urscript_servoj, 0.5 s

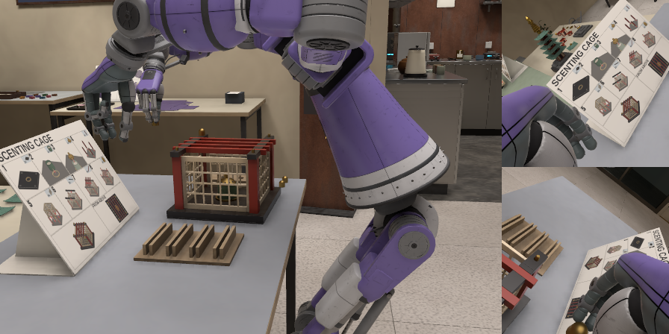R joints 133 47 -115 80 140 -65 -71, 535 -179 259, 0 0 -100, 0 100 0, 13, tips 15 32 125, 23 60 125, 6 59 125, -10 42 56. L joints 69 108 -38 119 111 -53 -10, 396 381 322, 0 1 -100, -91 42 0, 24, tips 15 -27 125, 24 -66 125, 6 -66 125, -10 -40 66. Torso joints 433. Base. Camera 10 1199 481, 17 -95 -25, -99 -17 -2
servoj([2.3244, 0.8161, -2.0076, 1.4037, 2.4363, -1.1284, -1.2445]) # right
rq_move(221) # right
set_thumb([0.015, 0.032, 0.125]) # right
set_index([0.023, 0.060, 0.125]) # right
set_middle([0.006, 0.059, 0.125]) # right
set_ring([-0.010, 0.042, 0.056]) # right
servoj([1.2118, 1.8920, -0.6648, 2.0801, 1.9298, -0.9276, -0.1716]) # left
rq_move(191) # left
set_thumb([0.015, -0.027, 0.125]) # left
set_index([0.024, -0.066, 0.125]) # left
set_middle([0.006, -0.066, 0.125]) # left
set_ring([-0.010, -0.040, 0.066]) # left
set_torso([0.433])
set_base([0.000, 0.000, 0.0000])

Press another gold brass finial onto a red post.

servoj([2.3222, 0.8158, -2.0073, 1.3985, 2.4372, -1.1305, -1.2487]) # right
rq_move(255) # right
set_thumb([0.016, 0.040, 0.123]) # right
set_index([0.023, 0.057, 0.124]) # right
set_middle([0.006, 0.056, 0.123]) # right
set_ring([-0.010, 0.042, 0.057]) # right
servoj([1.2089, 1.8878, -0.6588, 2.0810, 1.9248, -0.9302, -0.1648]) # left
set_base([-0.066, 0.072, 0.0015])
